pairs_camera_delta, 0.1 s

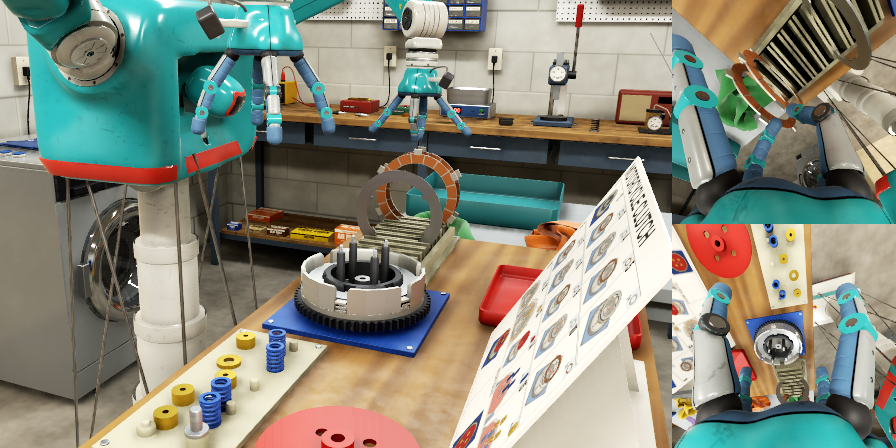R -80 -112 716, -3 96 28, -24 -28 93, 126, tips 0 -73 123, 72 0 123, 0 72 123, -72 0 123. L 157 -172 1237, -3 97 23, -35 21 -91, 12, tips 0 13 123, 96 0 109, 0 -13 123, -90 0 114. Base. Camera 1242, 2 -96 -28

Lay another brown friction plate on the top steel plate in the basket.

R: position x=+0 y=+0 z=+0 | L: position x=+2 y=+1 z=+3 rotation rx=+2.4 ry=+0.8 rz=-0.9 grip=-1 index index_x=+0 index_y=+0 index_z=+0 middle middle_x=+0 middle_y=+0 middle_z=+0 ring ring_x=-4 ring_y=+0 ring_z=-3
